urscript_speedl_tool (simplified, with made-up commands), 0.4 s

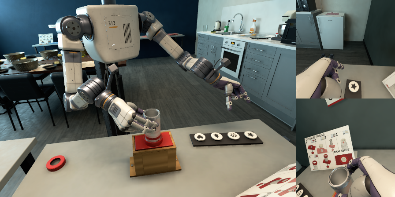R -10 300 422, 79 57 23, 27 1 -96, 47, tips 16 16 124, 24 78 126, 7 79 125, -10 43 56, -22 41 51. L 366 341 569, 27 80 -54, -90 0 -44, 72, tips 15 12 123, 15 -106 124, 6 -43 74, -10 -40 66, -21 -39 60. Base. Camera 509, -3 46 89, 100 6 0

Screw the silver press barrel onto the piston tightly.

right: speedl(in_tool([0.000, -0.003, 0.001, -0.41, 0.00, 0.28]), a=5)
right: rq_move(169)
right: set_thumb([0.000, 0.000, 0.000])
right: set_index([0.000, 0.000, 0.000])
right: set_middle([0.000, 0.000, 0.000])
right: set_ring([0.000, 0.000, 0.000])
right: set_little([0.000, 0.000, 0.000])
left: speedl(in_tool([0.000, 0.000, 0.000, 0.00, 0.00, 0.00]), a=5)
left: rq_move(65)
left: set_thumb([0.000, 0.000, 0.000])
left: set_index([0.000, 0.000, 0.000])
left: set_middle([0.000, 0.000, 0.000])
left: set_ring([0.000, 0.000, 0.000])
left: set_little([0.000, 0.000, 0.000])
set_base([0.000, 0.000, 0.000])
